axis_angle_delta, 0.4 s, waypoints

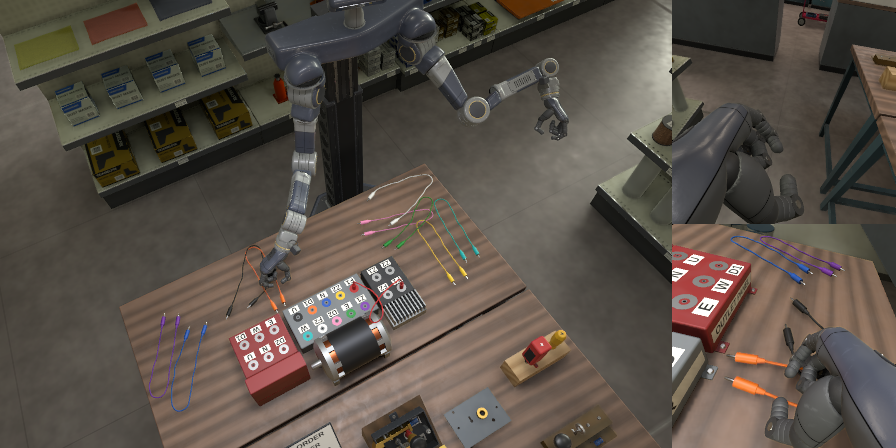R 462 -551 30, 44 -6 -90, -13 -99 1, 12, tips 17 28 107, 17 66 108, 7 43 74, -10 41 66, -21 39 60. L 500 501 205, 29 -62 -73, -91 -42 0, 14, tips 17 -26 106, 17 -68 108, 6 -44 74, -10 -40 66, -21 -39 59. Base. Camera 1266 -661 1587, -50 21 -84, 47 88 -5

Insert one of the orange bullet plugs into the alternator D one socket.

right position: 2.2 -0.3 -0.2; rotation: -0.17 -0.31 -0.94 0.8; gripper: 1.1; thumb: 0.0 0.2 0.0; index: 0.0 -0.2 -0.1; middle: 0.0 0.0 0.0; ring: 0.0 0.0 0.0; little: 0.0 0.0 0.0
left position: 0.0 0.0 0.0; gripper: 1.5; thumb: 0.0 0.0 0.0; index: 0.0 0.0 0.0; middle: 0.0 0.0 0.0; ring: 0.0 0.0 0.0; little: 0.0 0.0 0.0
